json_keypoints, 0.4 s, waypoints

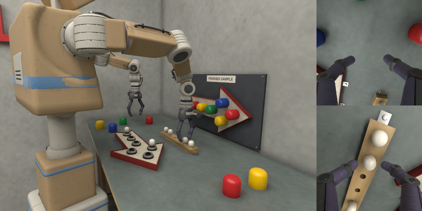R 481 -231 51, 0 1 -100, -100 0 0, 42, tips 0 -29 146, 0 30 147. L 502 207 97, 0 0 -100, 100 0 0, 53, tips 0 35 146, 0 -35 147. Base. Camera -209 -808 351, 66 74 -16, 75 -67 0
{"right": {"points": [481.1, -231.5, 171.1, 512.4, -230.7, 51.2, 450.2, -230.9, 51.1], "thumb": [0.0, -29.1, 146.2], "index": [0.0, 29.7, 146.9]}, "left": {"points": [502.6, 206.7, 216.7, 538.9, 206.5, 96.6, 466.0, 206.6, 96.7], "thumb": [0.0, 34.9, 145.8], "index": [0.0, -34.6, 146.5]}, "base": [0.0, 0.0, 0.000]}

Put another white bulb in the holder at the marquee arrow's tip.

{"right": {"points": [481.1, -231.9, 164.4, 503.6, -231.1, 44.5, 459.7, -231.2, 44.4], "thumb": [0.0, -19.0, 146.4], "index": [0.0, 19.9, 146.9]}, "left": {"points": [502.5, 206.9, 216.7, 539.0, 206.6, 96.7, 465.8, 206.7, 96.8], "thumb": [0.0, 34.9, 145.7], "index": [0.0, -35.1, 146.6]}}
